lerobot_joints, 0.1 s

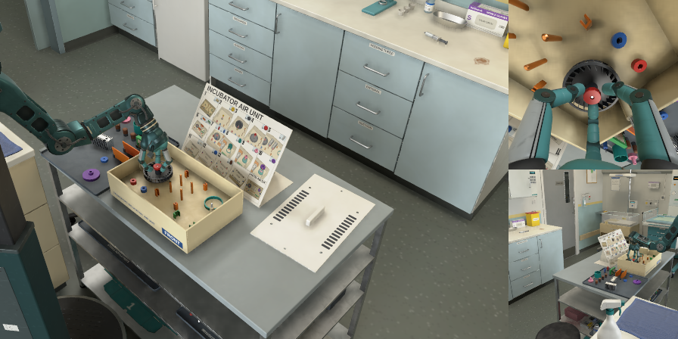R joints 48 21 81 -36 -85 -116, 334 -374 100, 0 0 -100, 40 92 0, 33, tips 0 -24 153, 21 12 152, -22 13 152. Torso joints 839. Base. Camera -1070 -787 1308, 76 4 -65, 9 -100 4
{"j1.pos": 47.5, "j2.pos": 21.3, "j3.pos": 81.2, "j4.pos": -36.2, "j5.pos": -85.0, "j6.pos": -116.2, "grip.pos": 22, "thumb_x.pos": 0.0, "thumb_y.pos": -24.0, "thumb_z.pos": 152.5, "index_x.pos": 21.3, "index_y.pos": 12.3, "index_z.pos": 152.4, "middle_x.pos": -21.8, "middle_y.pos": 12.6, "middle_z.pos": 152.3, "t1.pos": 838.5, "forward.pos": 0.0, "left.pos": 0.0, "turn_left.pos": 0.0}

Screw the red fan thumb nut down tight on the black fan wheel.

{"j1.pos": 47.5, "j2.pos": 21.2, "j3.pos": 81.2, "j4.pos": -36.2, "j5.pos": -85.0, "j6.pos": -116.1, "grip.pos": 17, "thumb_x.pos": 0.0, "thumb_y.pos": -19.0, "thumb_z.pos": 152.5, "index_x.pos": 17.3, "index_y.pos": 10.3, "index_z.pos": 152.4, "middle_x.pos": -17.8, "middle_y.pos": 10.6, "middle_z.pos": 152.3, "t1.pos": 838.5, "forward.pos": -0.1, "left.pos": 0.0, "turn_left.pos": 0.0}
